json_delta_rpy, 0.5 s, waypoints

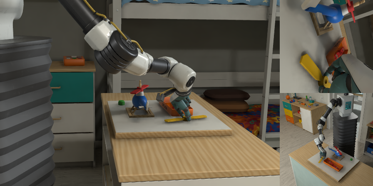R 437 -520 40, 35 -34 -87, 70 71 0, 10, tips 15 29 124, 15 65 125, 6 44 72, -10 40 64, -21 39 58. Base. Camera -952 -856 419, 92 35 -20, 36 -93 2

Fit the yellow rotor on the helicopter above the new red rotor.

{"arm": {"position": {"x": 1.4, "y": 7.7, "z": 42.3}, "rotation": {"roll": 0.0, "pitch": -0.1, "yaw": 0.5}, "grip": 0.00, "thumb": {"thumb_x": 2.0, "thumb_y": 14.0, "thumb_z": -4.0}, "index": {"index_x": 2.0, "index_y": -13.0, "index_z": -4.0}, "middle": {"middle_x": 0.0, "middle_y": 0.1, "middle_z": -4.7}, "ring": {"ring_x": 0.1, "ring_y": -0.1, "ring_z": -4.6}, "little": {"little_x": 0.5, "little_y": 0.0, "little_z": -3.4}}, "base": {"forward": 0.1, "left": 0.0, "turn_left": 0.0}}
